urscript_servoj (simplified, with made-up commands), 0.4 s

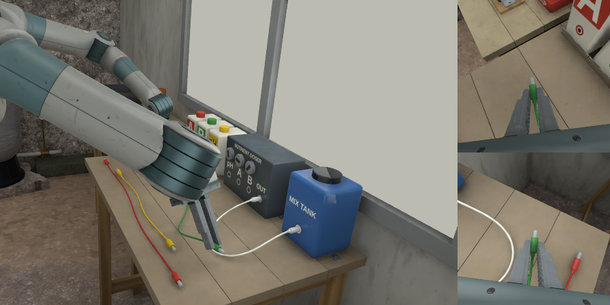R joints 63 45 -93 114 -136 102 -37, 540 -332 66, 20 -46 -87, -94 -35 -3, 13. L joints 78 34 -112 94 -126 87 -41, 639 319 55, 20 49 -85, 92 -39 -1, 13. Torso joints 827. Base. Camera 144 -1018 591, 49 80 -34, 87 -49 9
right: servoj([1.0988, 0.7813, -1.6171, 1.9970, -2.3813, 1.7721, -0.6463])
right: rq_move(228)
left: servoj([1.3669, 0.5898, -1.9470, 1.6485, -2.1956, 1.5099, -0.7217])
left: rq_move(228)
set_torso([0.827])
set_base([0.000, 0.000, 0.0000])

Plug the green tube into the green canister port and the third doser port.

right: servoj([1.1676, 0.6722, -1.6580, 2.0514, -2.4292, 1.7303, -0.8314])
right: rq_move(255)
left: servoj([1.4444, 0.6373, -1.9868, 1.7652, -2.2688, 1.4228, -0.9592])
left: rq_move(254)
set_base([0.000, 0.000, -0.0001])
